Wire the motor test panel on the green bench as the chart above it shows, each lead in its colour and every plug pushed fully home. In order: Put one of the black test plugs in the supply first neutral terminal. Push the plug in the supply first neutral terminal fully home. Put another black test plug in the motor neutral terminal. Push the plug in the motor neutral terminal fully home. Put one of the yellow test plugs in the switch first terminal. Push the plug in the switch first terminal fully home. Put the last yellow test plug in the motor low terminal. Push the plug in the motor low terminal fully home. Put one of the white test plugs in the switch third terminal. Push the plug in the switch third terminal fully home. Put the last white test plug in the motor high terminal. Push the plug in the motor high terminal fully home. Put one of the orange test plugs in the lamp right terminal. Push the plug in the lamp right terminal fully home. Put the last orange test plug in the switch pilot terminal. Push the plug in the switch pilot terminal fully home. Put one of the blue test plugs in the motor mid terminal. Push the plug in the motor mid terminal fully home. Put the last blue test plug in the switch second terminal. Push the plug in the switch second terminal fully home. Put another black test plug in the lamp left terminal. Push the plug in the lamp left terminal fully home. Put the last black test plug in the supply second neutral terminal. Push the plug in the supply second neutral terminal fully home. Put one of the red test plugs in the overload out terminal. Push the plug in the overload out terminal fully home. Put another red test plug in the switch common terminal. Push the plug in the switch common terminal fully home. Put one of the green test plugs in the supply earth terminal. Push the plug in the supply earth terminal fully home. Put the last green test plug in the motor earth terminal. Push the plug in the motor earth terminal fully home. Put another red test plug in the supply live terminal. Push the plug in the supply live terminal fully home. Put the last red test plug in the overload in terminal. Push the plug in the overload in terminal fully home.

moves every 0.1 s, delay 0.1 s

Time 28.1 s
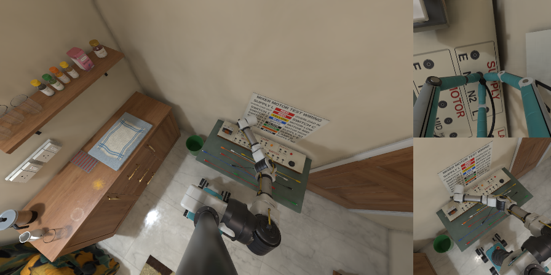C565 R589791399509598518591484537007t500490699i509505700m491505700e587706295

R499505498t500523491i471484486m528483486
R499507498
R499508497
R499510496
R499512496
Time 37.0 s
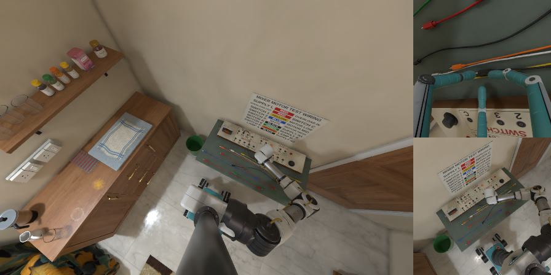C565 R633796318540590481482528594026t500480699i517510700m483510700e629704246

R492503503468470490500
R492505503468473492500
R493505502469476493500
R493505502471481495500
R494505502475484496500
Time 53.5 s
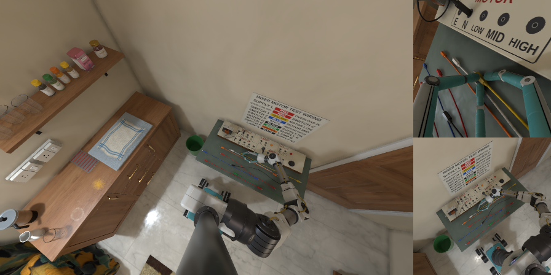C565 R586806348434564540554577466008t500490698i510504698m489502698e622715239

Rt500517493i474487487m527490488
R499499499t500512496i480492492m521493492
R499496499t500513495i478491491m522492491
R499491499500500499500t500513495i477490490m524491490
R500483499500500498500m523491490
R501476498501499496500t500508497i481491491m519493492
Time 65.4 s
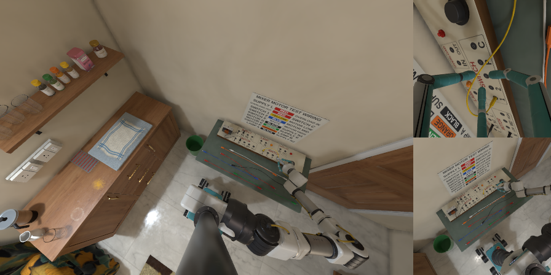C565 R653782328510576564407531478028t500479699i517510700m482510699e641677205

R506508489504474475500
R506507491504477477500
R506508491503479477500
R507509490503480477500
R508509489503480477500
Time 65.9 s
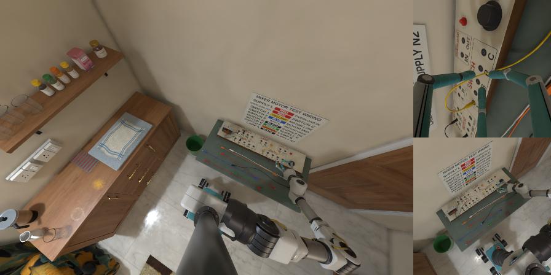C565 R656786324511568572442563449028t500479699i517510700m482510699e636685198

R509513487504479475500
R512516486504479473500
R512519485504481474500
R510518487503485478500
R507519490502491485500
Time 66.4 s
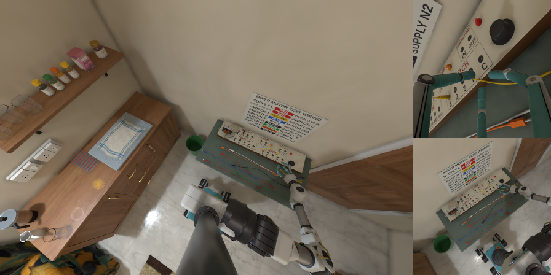C565 R660792319511560579488580441028t500479699i517510700m482510699e622706188

R504517494501495492500
R501512497
R500504500
hold
hold
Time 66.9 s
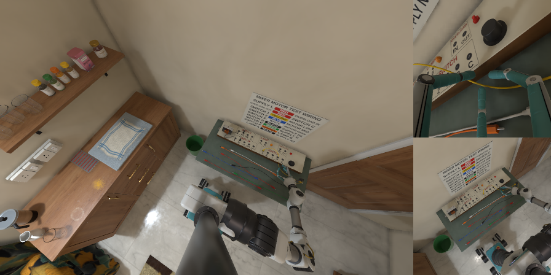C565 R663800316511557581504581442028t500479699i517510700m482510699e613717188

hold
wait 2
R499497500
hold
R499497500500500499500
hold
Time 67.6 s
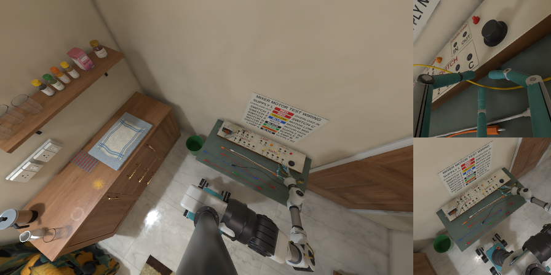C565 R663799317511557581504581442028t500479699i517510700m482510699e614716188

hold
R499497500m500501500
R498491499t500502500i497498499m503499500
R497482497t500508498i489494496m510495497
R495469492t500502499i497498499m503498499
R492457485t500499501i503502501m498501501
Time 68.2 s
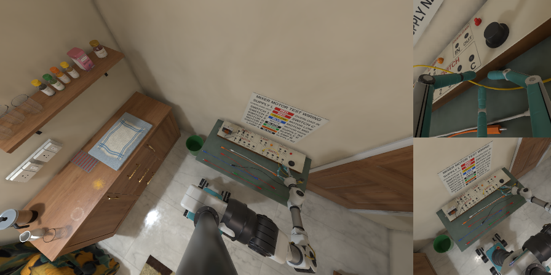C565 R663797316512557581505581442021t500482699i514508698m486509699e615714187

R488447476
R484441470t500498501
R481441468
R480445469
R481451472e488466464
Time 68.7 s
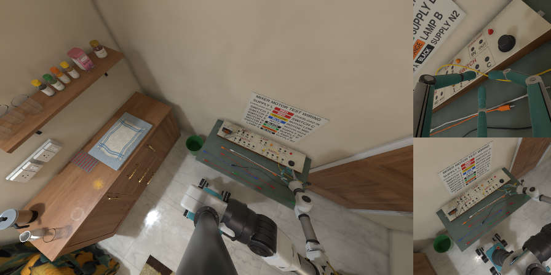C565 R658775306512558581505581442025t500481700i516510699m484509699e621693172

R484458475501500500500e484475468
R490470480
hold
hold
R499498500
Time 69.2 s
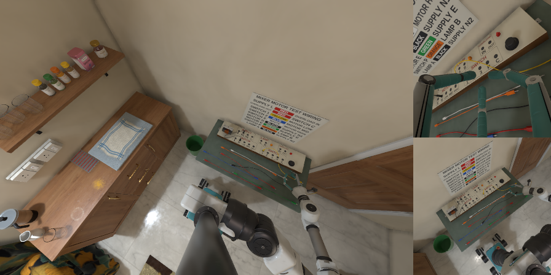C565 R652759296512557581505581442025t500481700i517510699m484509699e618679161

hold
hold
hold
R500498501
R501498502500501500500
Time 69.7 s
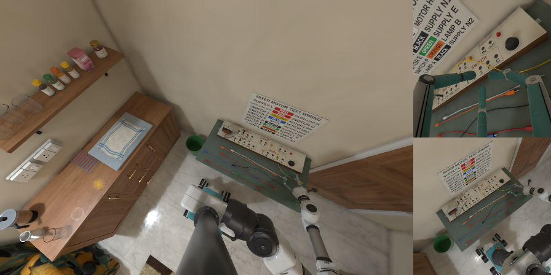C565 R652759296512557581505582442025t500481700i517510699m484509699e617679160

R501499504501502500500
R502499506502503500500
R503499507502504501500
R505499509502504501500
R506499510503505501500
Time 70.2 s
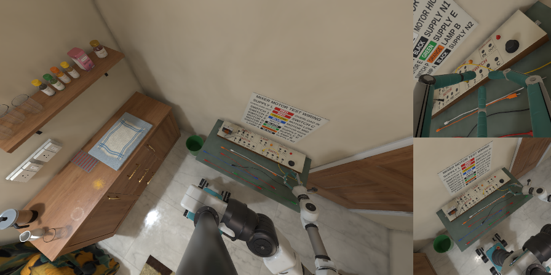C565 R654759298514555582502583444025t500481700i517510699m484509699e618681161

R507500512503506501500
R508500512503507501500
R509500514503508501500
R510501515503508501500
R511502515503509502500e502516511
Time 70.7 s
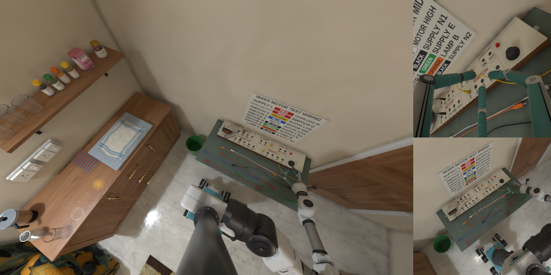C565 R658759304522552583495585448025t500481700i517510699m484509699e619684165

R512503515503509502500
R513504515502510502500
R514504515502511501500
R514505515501511501500e506512517
R514507514500512501500e505514518
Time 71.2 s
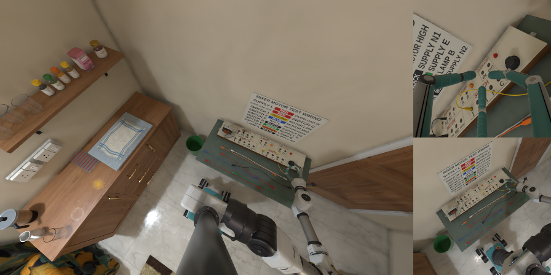C565 R666761311532549581485587453025t500481700i517510699m484509699e622689171

R515507513499512501500e507511519
R515508512498512501500e508509520
R516509510497512501500e509507521
R516510508497512501500e510504522
R517510506496513500500e511502523
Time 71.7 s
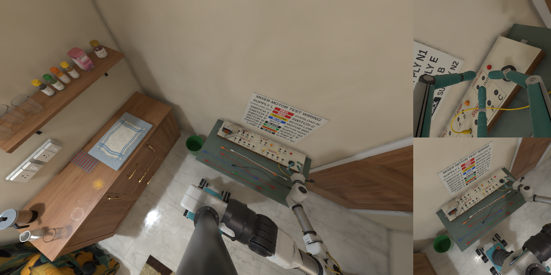C565 R674765316545552573475586455025t500481700i517510699m484509699e625693180

R517509504494513500500e511501524
R518509502493513499500e511500524
R518508499492512499500e512497524
R519507496491513498500e512495524
R520505492490513498500e512493524
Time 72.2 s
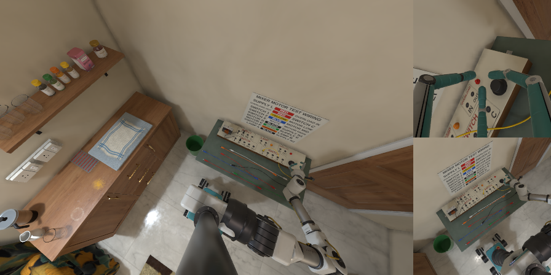C565 R683771316558557558467582453025t500481700i517510699m484509699e630694190

R520504490489513498500e512491524
R518502489491514499500e511491523
R511501492495518502500e510493525
R499501500502523507500e508497529
R485500513510528512500e507501535
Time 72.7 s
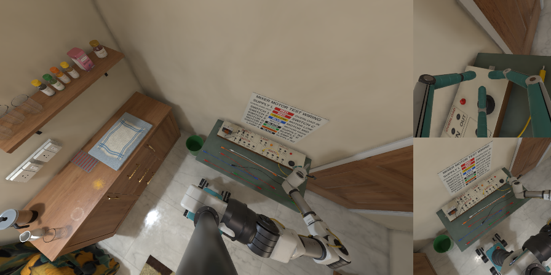C565 R692773310569563536455576453025t500481700i517510699m484509699e635691201

R472499524517532515500e506503541
R465496529520534516500e505502544
R461492529520534514500e504499546
R463489526517532512500e504494545
R468489519513529508500e504489543
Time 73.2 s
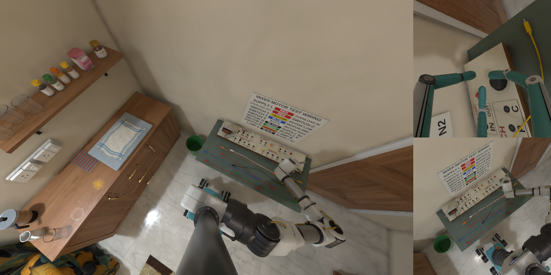C565 R679773320568571520427569502025t500481700i517510699m484509699e637691218

R477492509507524505500e505483538
R487496497500518502500e505480531
R499499486495513500500e505478524
R508500478491510498500e505477519
R514499473490509497500e505476516
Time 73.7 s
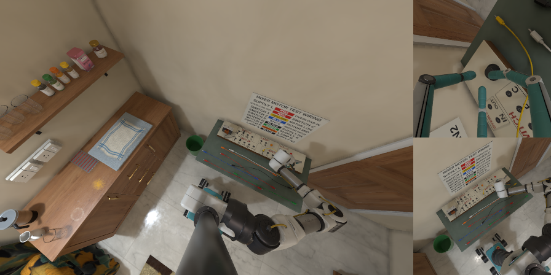C565 R673772319568573502429565528025t500481700i517510699m484509699e640685234

R516497471489508496500e504478513
R518494471490508496500e504477511
R519491471491508496500e503479511
R519489472492508496500e503479508
R518488473493508495500e502482508
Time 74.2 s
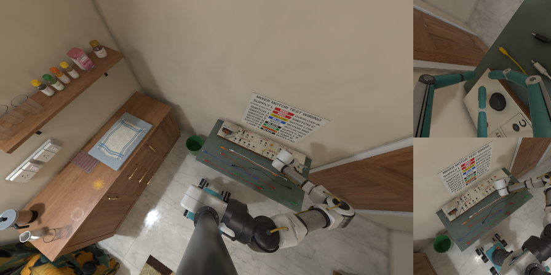C565 R681770305571568483437573526025t500481700i517510699m484509699e642674240

R517487474493507495500e502483506
R516487477494507495500e501484506
R514487479495506496500e501486505
R512488482496505497500e501489504
R510490485496504497500e500491504
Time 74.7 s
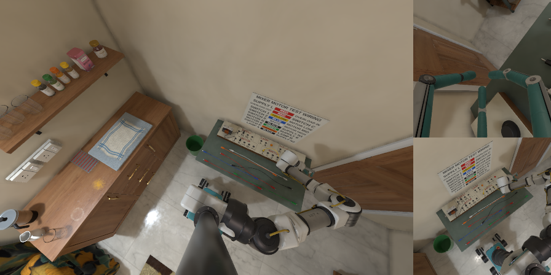C565 R689765294573561470445579525025t500481700i517510699m484509699e642666242

R507491488497504497500e500494502
R505493492e500496502
R502495495499502499500
R500497497
hold
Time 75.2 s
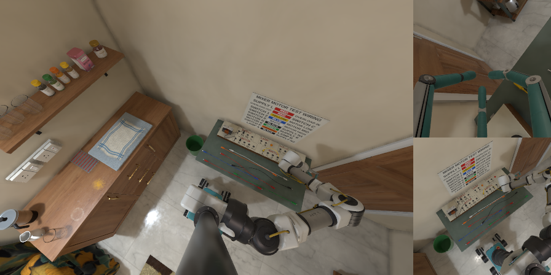C565 R693762289574558464448582525025t500481700i517510699m484509699e643663243

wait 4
R498499499
hold
hold
hold
R498508499e499510500
R498519500e497520502
R499533500e495532501
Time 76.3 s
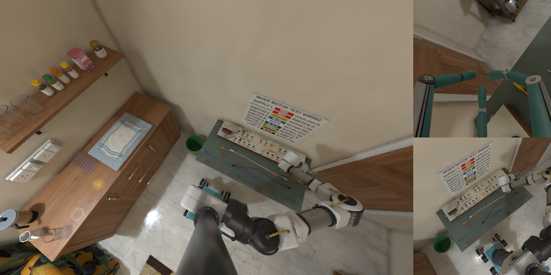C565 R692764289573558464448582525025t500481700i517510699m484509699e643663243

R499542500e492541502
R499552498e489546506
R498556498
R498554499
R498547500
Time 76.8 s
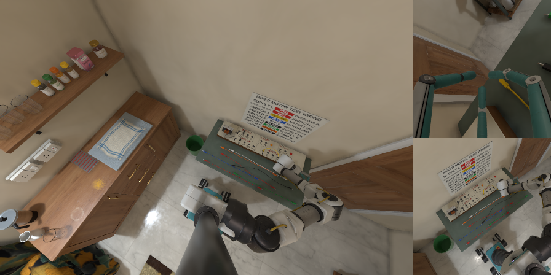C565 R692785289573557463448582525025t500481700i517510699m484509699e639680246

R499536500
R499527499
R499515499
hold
hold
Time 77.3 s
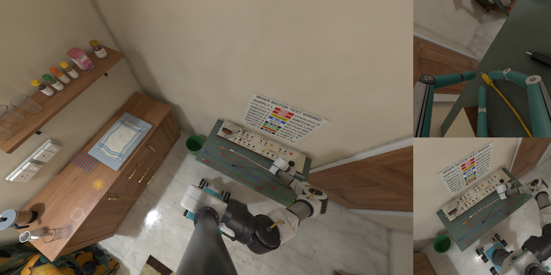C565 R692799289574557464448582525025t500481700i517510699m484509699e633691251

hold
R503504498
R507509498
R506512498
R502512499t500502500i498499500m501499500
R499510500t500505498i494496498m506496498
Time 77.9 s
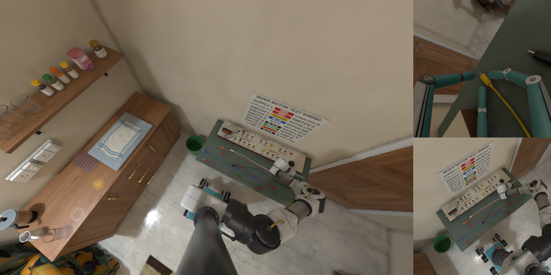C565 R695802288573557464448582525025t500481700i517510699m484509699e632693252

R499508500t500502500i499499500m502499500
Rt500504500i497498500m504498500
hold
Rt500504500i498501501
Rt500505498i493499498m507498498
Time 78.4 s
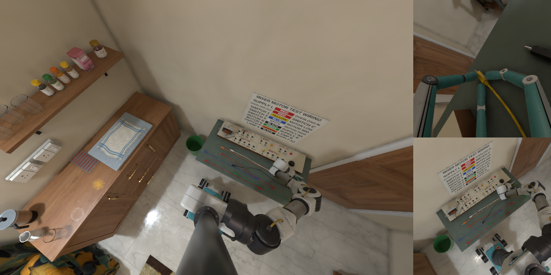C565 R695805288574557464448582525014t500486699i513505698m488504699e631696253

R499500499t500512495i484493494m517493493
Rt500512495i482493493m518492493
Rt500512495i478491491m522490490
R499498499t500512495i478493490m523492490
R499495499
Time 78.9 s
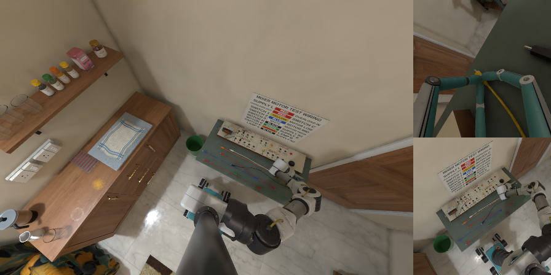C565 R695806288574557464448582525002t500494696i509500697m492500697e631696253

R498490500
R493484502i478492490e505490499
R485480505t500509497i477492490m524491489e506487500
R473478510502500500500e507484499
R461476516505501502500
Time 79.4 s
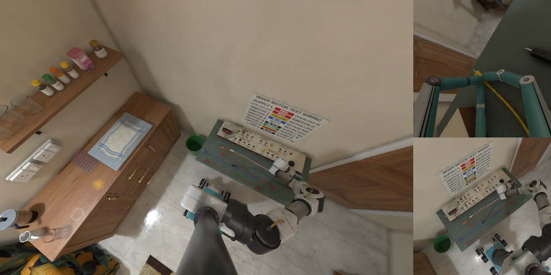C565 R693802289574558464448582525001t500496695i509501697m492501697e632693252

R449475522510502504500
R441474526514503506500
R437475528518505509500
R437476529521506511500i476493490e508487487
R441479528524507513500e509486483
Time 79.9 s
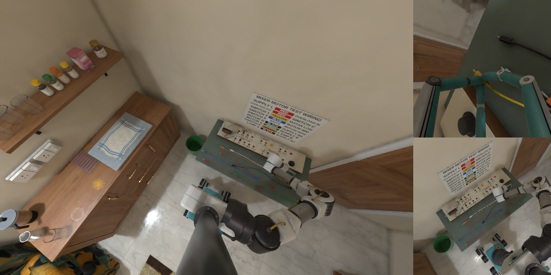C565 R671792299568568473444573540001t500496695i509501697m492501697e636685249

R444480527526508514500e509488479
R448482526528509517500e509490473
R450483525528509518500e508493470
R453485524528510520500e507494468
R454487525528511521500e506495468
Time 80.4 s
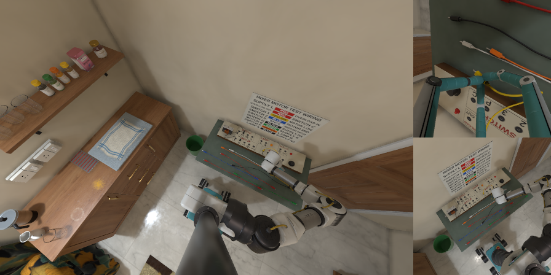C565 R645786313548588497438536569001t500496695i509501697m492501697e640681239

R455488525527511522500t500508497i475494489m525492489
R455488526526511523500
R455488528525510524500
R454490530523510524500
R453491534522510524500t500507497
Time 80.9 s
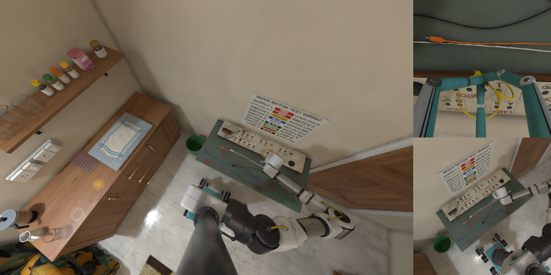C565 R623781327520594529448485584001t500497695i508502697m492501697e642681228

R451492538520509523500m526492488
R450492544518508522500e493519507
R449494549516506520500t500509496e491523517
R453497554513505517500m525493489
R459502556510504514500
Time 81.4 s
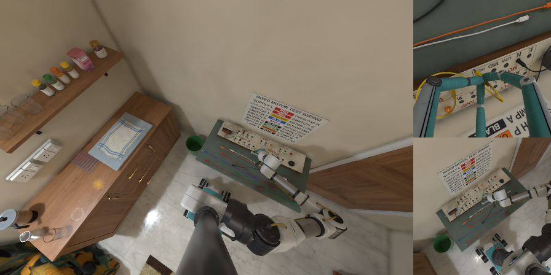C565 R600777347494583555472446579000t500497695i508502697m492501697e639688229

R471508554507503509500
R482515548i476493489
R493519535
R499519522
R502513510
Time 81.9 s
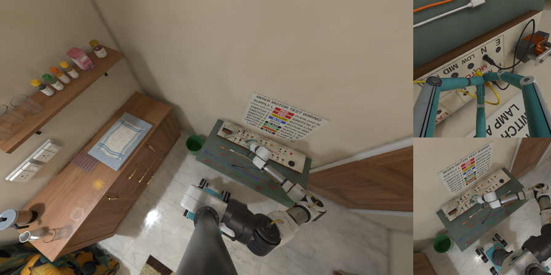C565 R588781370486577563483436575000t500497695i508502697m492501697e632699244

R501506503
R500501500
hold
hold
R499504499504500500500
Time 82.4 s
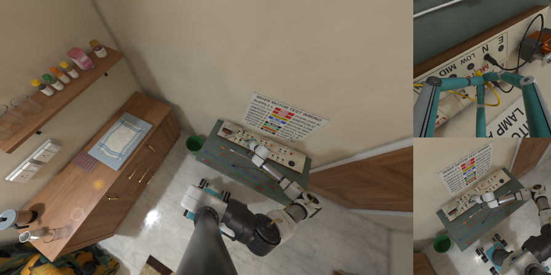C565 R589785373486576563483436575000t500497695i508502697m492501697e630701246

R499508499507500499500
R499510498507500499500
R499507499
R499505500
R499505500
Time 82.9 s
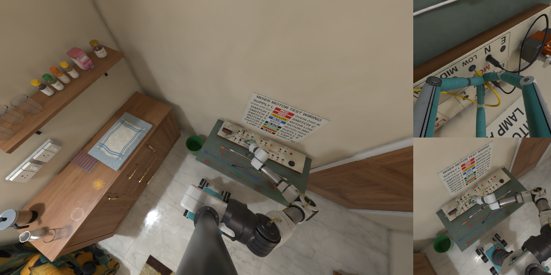C565 R589788373487572568482431570000t500497695i508502697m492502697e628706242

R499506499
R499506498
R499505498
R499506498i478490490m523489489
hold
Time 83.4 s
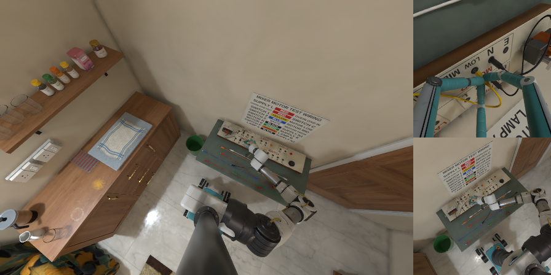C565 R589790373486572569482430569000t500498694i508503697m492503697e627708242

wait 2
Rm523490489
hold
Rt500506498i483492493m517492493
R499501500t500502499i494497498m506497498
R499500500t500499500i501500500m499500500
